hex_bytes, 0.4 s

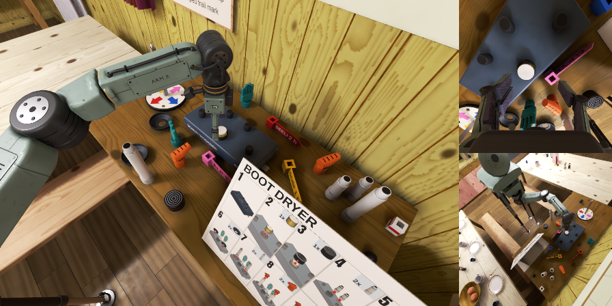R -33 509 455, -1 100 1, -4 1 -100, 84. Base. Camera 647, 1 82 57, 100 -2 0

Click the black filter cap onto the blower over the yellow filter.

5B4C4E7D97DB7E08054AE800800800
